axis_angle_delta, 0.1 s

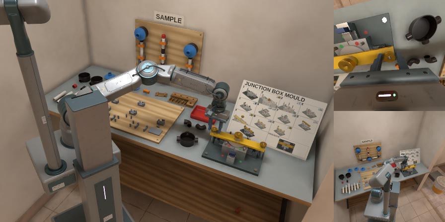R -253 -594 955, -1 1 -100, 91 42 -1, 40. Base. Camera -1020 278 1868, 65 -48 -58, -57 -82 4

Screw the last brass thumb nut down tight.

position: 0.1 0.0 0.0; rotation: 0.00 -0.02 1.00 28.5
